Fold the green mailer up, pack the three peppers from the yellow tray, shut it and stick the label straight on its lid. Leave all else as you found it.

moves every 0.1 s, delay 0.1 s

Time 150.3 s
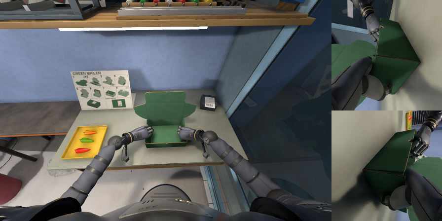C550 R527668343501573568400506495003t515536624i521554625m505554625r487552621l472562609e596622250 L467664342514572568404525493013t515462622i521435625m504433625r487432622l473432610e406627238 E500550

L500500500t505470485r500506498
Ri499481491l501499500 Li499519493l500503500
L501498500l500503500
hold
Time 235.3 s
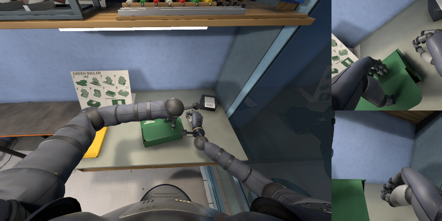C550 R533645365469561573533435568000t515540624i521552626m504551625r487551622l473553609e595622254 L505631339504599484522484404061t515491624i521415625m504415625r488414621l473413609e429585313 E500550

R491500523497487488500t503522490i499487494m500494497
R491502522497486490500t502512496i499492497m501497499
R492503521497484492500t501501499i500497499m501500500
R492505520497483494500t501500500i499498499
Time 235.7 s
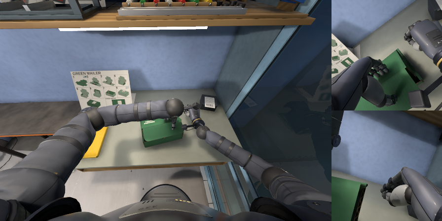C550 R529646375466569564507434575000t514544623i522551626m504550625r487551622l473553609e597616266 L505631339504599484522484404061t515491624i521415625m504415625r488414621l473413609e429585312 E500550

R492506518497483495500
R491507516497483496500i500498499
R491506513498483496500 Lm500501499
R491505510499483495500t500502499
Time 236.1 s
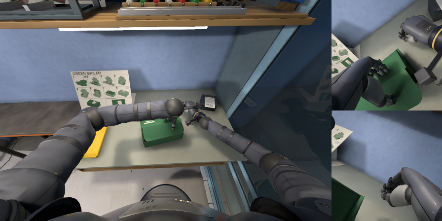C550 R525649383456575549480438576000t515542624i522552626m505550625r487551622l473553609e597609279 L505631339504599484522484404061t515491624i521415625m504415625r488414621l473413609e428585312 E500550

R491505508499483494500 Lm500501500
R490504506499483493500 Lm500500501
R489503504499483492500
R490502503500484492500e491489519
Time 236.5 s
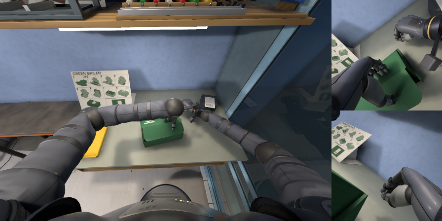C550 R521651385453579538458442570000t515542624i522552626m505550625r487551622l473553609e595605285 L505631339504599484522484404061t515491624i521415625m504416625r488414621l473413609e428585312 E500550

R490502502501484491500i499497499e489491517
R489502501501484491500t500503499 Lm500499500
R489501501501484491500
R488502500501484492500
